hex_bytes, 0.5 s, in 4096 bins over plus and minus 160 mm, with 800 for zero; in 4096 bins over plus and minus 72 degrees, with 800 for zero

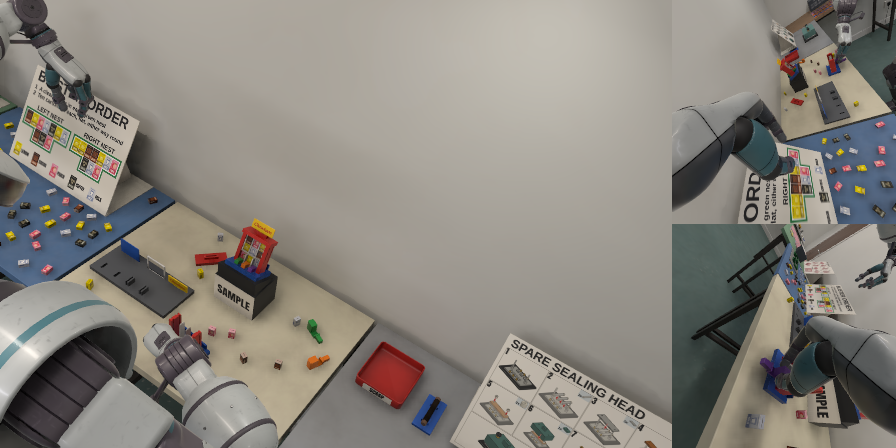R -167 1224 865, 26 87 41, -74 -9 67, 1, tips 22 45 153, 24 77 155, 9 55 78. L -543 946 1403, 0 100 0, -96 0 29, 16, tips 22 -32 153, 23 -84 154, 9 -54 93. Base. Camera 1274, 11 66 75, 99 -17 0

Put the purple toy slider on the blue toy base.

8067FD81280980D80DFFF800800800800800800800800800800800800800800800DC5800800800800800800800800800800800800
